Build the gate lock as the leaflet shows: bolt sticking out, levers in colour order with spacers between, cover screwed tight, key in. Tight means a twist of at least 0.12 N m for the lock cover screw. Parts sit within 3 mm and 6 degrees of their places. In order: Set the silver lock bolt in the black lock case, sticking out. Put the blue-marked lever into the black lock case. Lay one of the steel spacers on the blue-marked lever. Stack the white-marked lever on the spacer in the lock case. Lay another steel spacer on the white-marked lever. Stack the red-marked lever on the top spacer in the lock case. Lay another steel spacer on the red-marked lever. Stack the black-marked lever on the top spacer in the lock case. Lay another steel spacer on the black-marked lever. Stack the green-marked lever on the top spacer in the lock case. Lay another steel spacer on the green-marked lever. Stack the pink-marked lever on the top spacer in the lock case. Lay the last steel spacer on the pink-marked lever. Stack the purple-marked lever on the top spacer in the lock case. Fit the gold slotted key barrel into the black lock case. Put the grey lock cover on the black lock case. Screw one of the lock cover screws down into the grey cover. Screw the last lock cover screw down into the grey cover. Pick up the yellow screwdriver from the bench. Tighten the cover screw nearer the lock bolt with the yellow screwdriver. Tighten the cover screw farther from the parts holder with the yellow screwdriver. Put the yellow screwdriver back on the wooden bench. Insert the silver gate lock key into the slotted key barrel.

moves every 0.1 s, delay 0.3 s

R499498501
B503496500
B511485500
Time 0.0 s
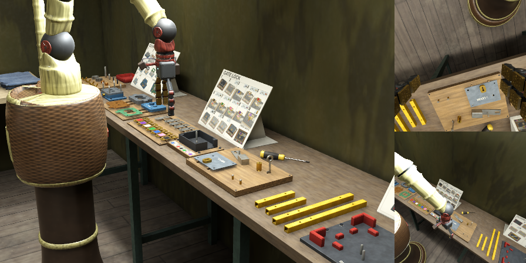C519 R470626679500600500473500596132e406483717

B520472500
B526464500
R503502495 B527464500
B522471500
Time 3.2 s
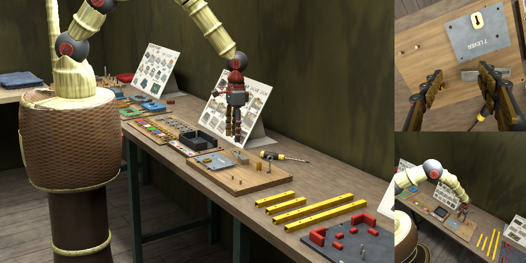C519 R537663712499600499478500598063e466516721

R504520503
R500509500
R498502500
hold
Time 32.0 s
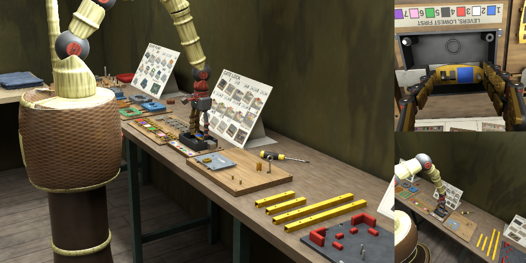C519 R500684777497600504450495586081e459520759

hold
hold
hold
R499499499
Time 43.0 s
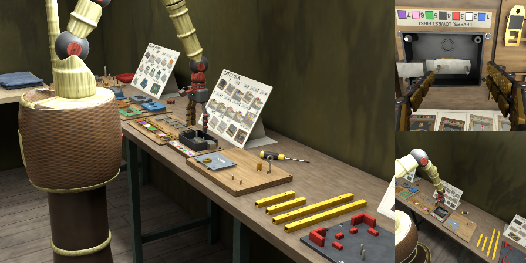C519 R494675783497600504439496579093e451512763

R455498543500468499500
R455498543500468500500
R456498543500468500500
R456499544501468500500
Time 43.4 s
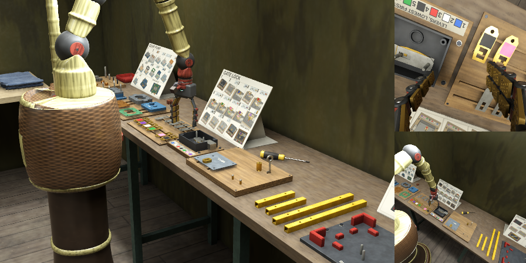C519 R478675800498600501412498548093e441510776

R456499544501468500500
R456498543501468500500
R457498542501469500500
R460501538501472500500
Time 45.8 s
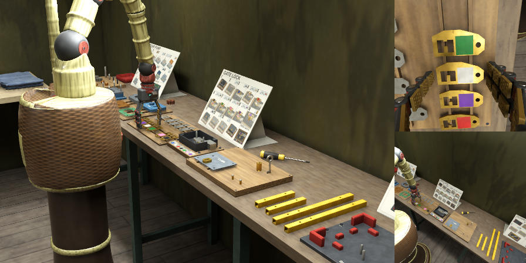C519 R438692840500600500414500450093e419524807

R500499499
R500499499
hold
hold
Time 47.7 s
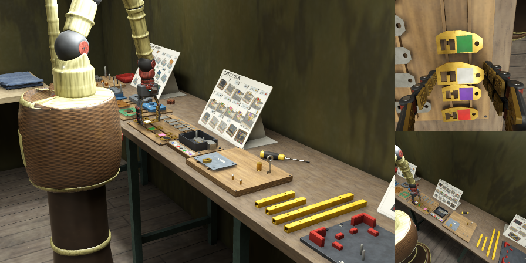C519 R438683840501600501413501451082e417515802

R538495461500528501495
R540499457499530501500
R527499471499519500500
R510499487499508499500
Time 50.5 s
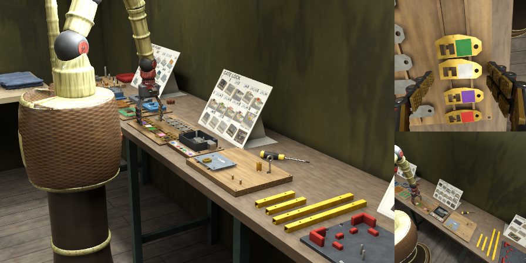C519 R439687839500600501411500455093e420520805

hold
hold
R499498498500500500482
hold
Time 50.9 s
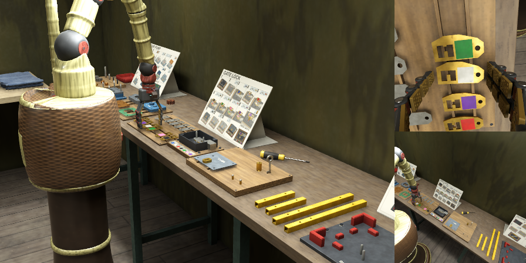C519 R439692839500600500411500455093e421524807

R500499499
hold
hold
hold
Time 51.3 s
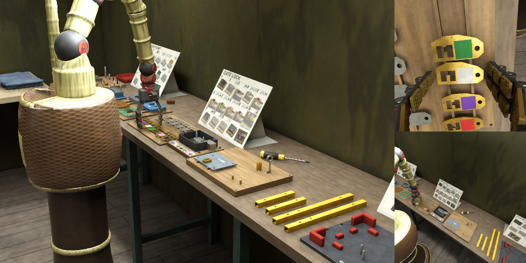C519 R439692839500600500411500455093e421524807

hold
hold
R499498499500500500493
R499498499500500500504
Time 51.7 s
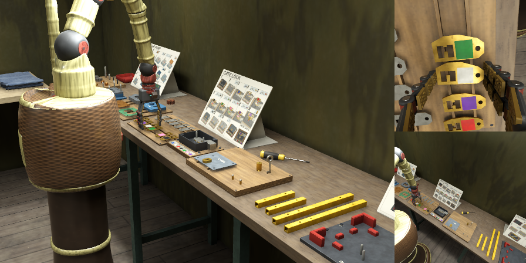C519 R439692839500600500411500455081e421524807

hold
hold
hold
hold
hold
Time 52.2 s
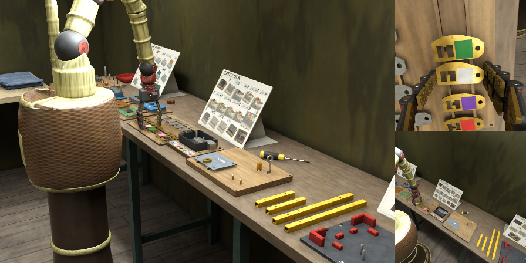C519 R439692839500600500411500455081e421524807

R499489498
R499478498
R501467497500501500500
R504463495500503500500
R512467487500509500500
R520476479500515500500
R530487468499521501500
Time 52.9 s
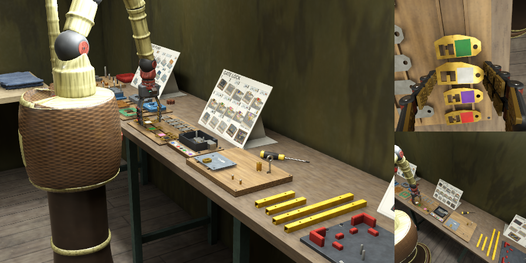C519 R439683838500600500410500456081e418515802

R537494461499526501500
R541499456500529501500
R542500455500530501500
R542499455499531500500
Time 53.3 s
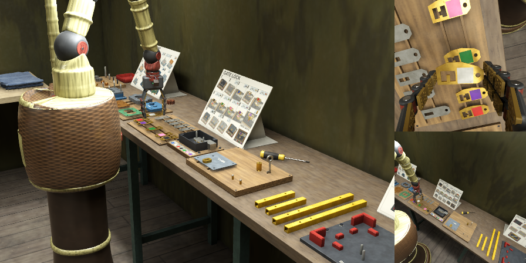C519 R448675829499600500403499477081e425510792

R543499455499531500500
R543499455499531500500
R543500455500531501500
R543500455500531500500
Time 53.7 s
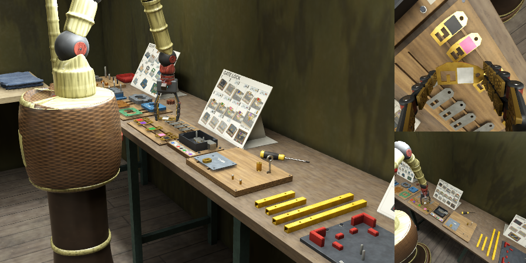C519 R466675811497600501402497520081e437510781

R542500455500531500500
R540499458500529500500
R535499462500526500500
R529499470499520500500
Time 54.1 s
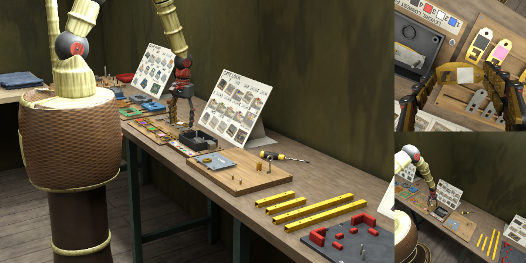C519 R483676793496600503420495560081e448512768

R521501477499515500500
R512505487500509499500
R506508493500505499500
R501506497
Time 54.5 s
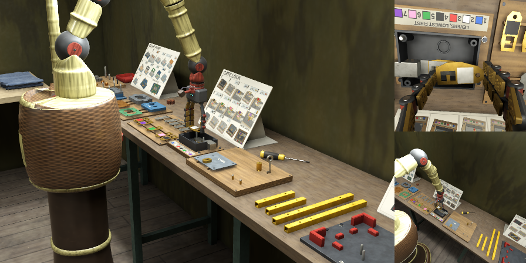C519 R497676780496600505444494583081e454514759

hold
hold
hold
R499499499
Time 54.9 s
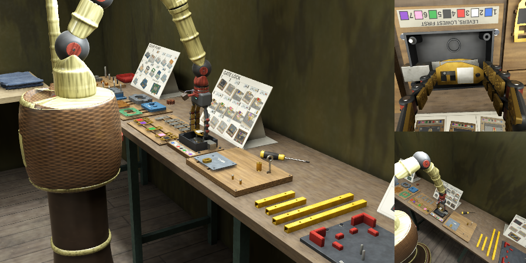C519 R500679777497600505450495586081e456516758

R498501499
R498502500
R498503500
R499503499
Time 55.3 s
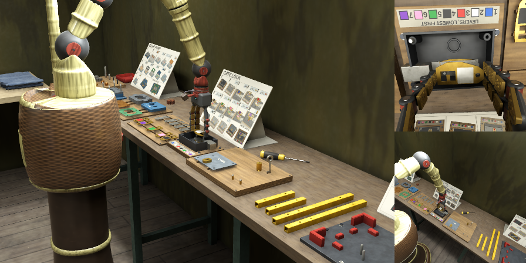C519 R500680777497600505450495586081e456516758

R499504498
R499505499
R499505499
R499504499
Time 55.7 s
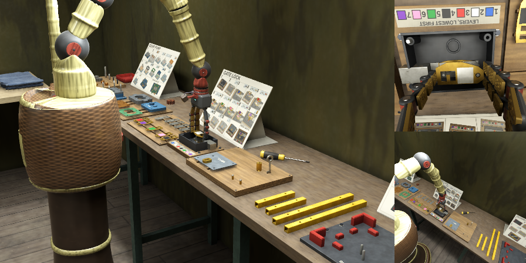C519 R499682777497600505450495586081e457518759

R499504499
R499503499500500500510
R499501499500500500505
hold
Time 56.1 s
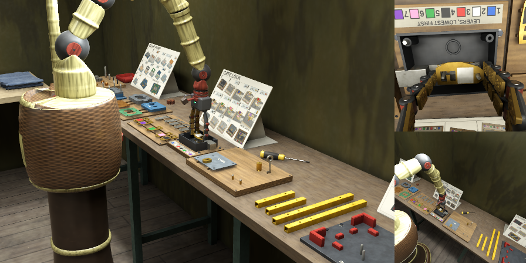C519 R499684777497600504450495586081e458520759

hold
hold
hold
hold
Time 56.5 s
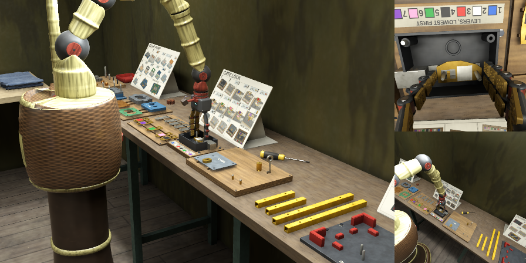C519 R499685777497600504450495586086e459520759

hold
R499488499
R499478500500499500505
R498473504500495500500
R495477510500490500500
R492486520500481500500
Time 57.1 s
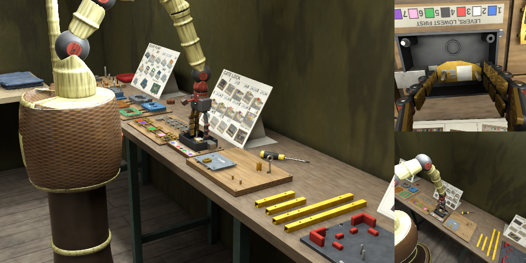C519 R499683777497600504450495586086e457517759

R490493530500472500500
R487498539499464499500
R486498544499460498500
R484498546500458499500
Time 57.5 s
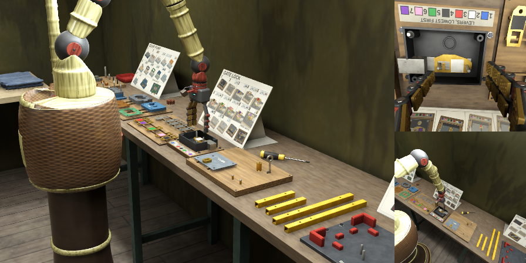C519 R497675783497600504434495575091e452513763

R484497545500458499500
R484498544501458499500
R485499544501458499500
R487500542501461499500
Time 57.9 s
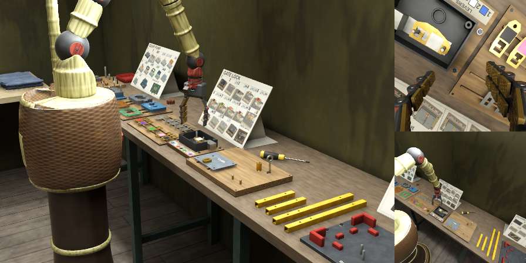C519 R492675802497600500404497528091e447515775

R488503538501465499500
R490513528501474499500
R492523518501482499500
R495526509501490500500
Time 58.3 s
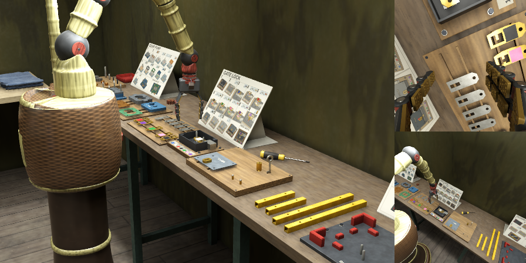C519 R486675819499600499404499471091e443517786

R498521503
R500511500
hold
hold
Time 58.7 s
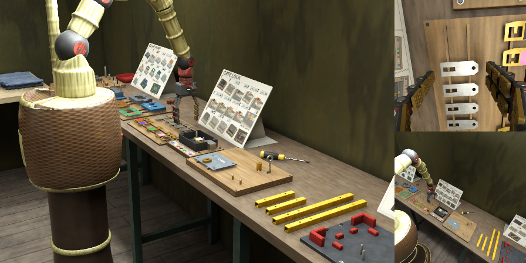C519 R484685827500600499414499449091e444525791

hold
hold
R500504499
R500509499
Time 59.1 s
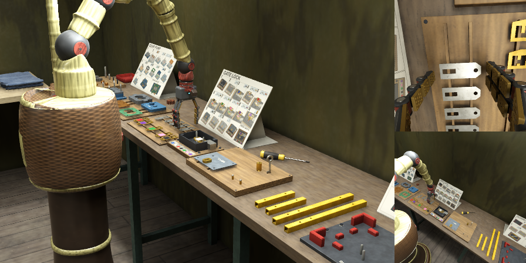C519 R484687827500600500414500450091e444526792

R499511498
R499509499
R498505498
hold
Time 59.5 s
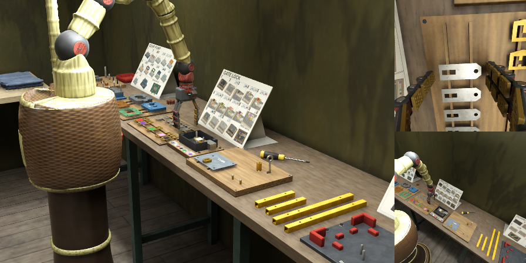C519 R484689827500600500413500450091e445528792

hold
R499498499501500500482
hold
hold
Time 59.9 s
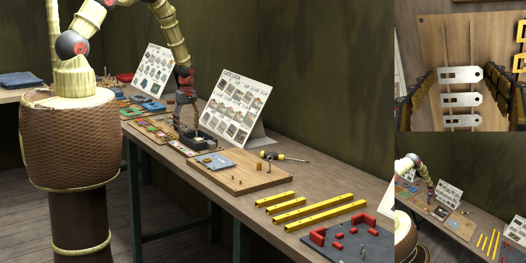C519 R484692827500600500413500450091e446530793

hold
hold
hold
hold
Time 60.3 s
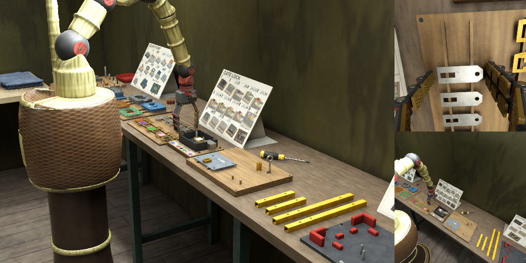C519 R483692827500600500413500450090e446530793

hold
hold
R499499499500500500493
R499499499500500500504
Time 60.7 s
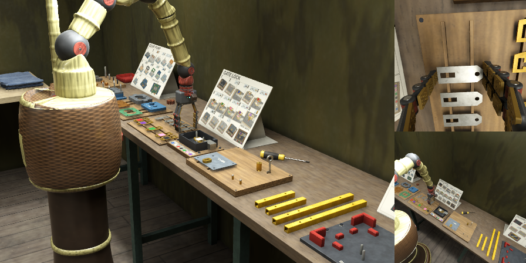C519 R483692827500600500413500450079e446530793

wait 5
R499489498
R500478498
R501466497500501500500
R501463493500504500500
